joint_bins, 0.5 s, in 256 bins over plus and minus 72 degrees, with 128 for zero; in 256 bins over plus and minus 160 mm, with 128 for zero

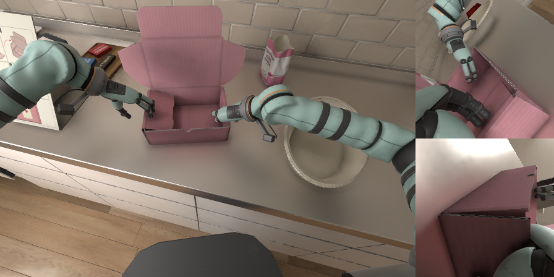R joints 47 55 -50 115 64 -53 -17, 504 -113 27, 61 -5 -79, 7 100 -1, 4, tips 13 32 103, 19 48 104, 3 49 103. L joints 59 56 -44 98 122 -79 -27, 494 137 83, 11 -6 -99, 3 100 -6, 47, tips 13 -14 105, 18 -74 105, 4 -74 105. Torso joints 259. Base. Head -7 50. Camera 123 -7 485, 56 -8 -83, -12 -99 2

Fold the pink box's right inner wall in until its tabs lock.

128 128 128 128 128 128 128 0 128 128 128 128 127 128 128 127 128 119 121 137 117 141 132 109 124 127 139 130 128 124 128 128 130 128 128 128 128 128 128 128
